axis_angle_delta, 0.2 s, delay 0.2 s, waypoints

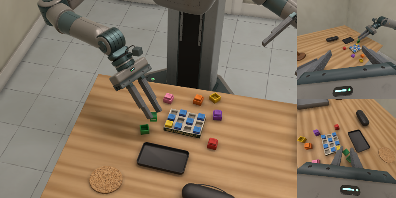R 693 151 83, 23 65 -72, 94 -34 -1, 30. L 461 478 243, 76 -49 -43, -43 -87 22, 128. Camera 1700 604 1204, -65 -30 -69, -41 91 -1

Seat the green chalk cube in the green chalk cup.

right position: 1.8 -2.2 -1.5; rotation: 0.01 -0.07 1.00 6.7; gripper: 2.6
left position: 0.0 0.0 0.0
